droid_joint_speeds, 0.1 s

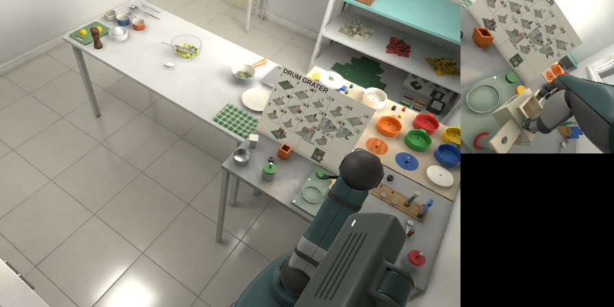R joints 77 24 123 -4 -10, 181 -497 1026, -10 -3 -99, 35 -94 0, 31, tips 16 15 124, 16 77 125, 6 45 62. Torso joints 734. Base. Camera 3 425 2150, 41 -48 -78, -69 -72 7

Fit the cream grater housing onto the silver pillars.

[0.00, 0.00, 0.00, 0.00, 0.00, 0.84, 0.000, 0.000, 0.000, 0.000, 0.000, 0.000, 0.000, 0.000, 0.000, 0.000, 0.000, 0.000, 0.00]
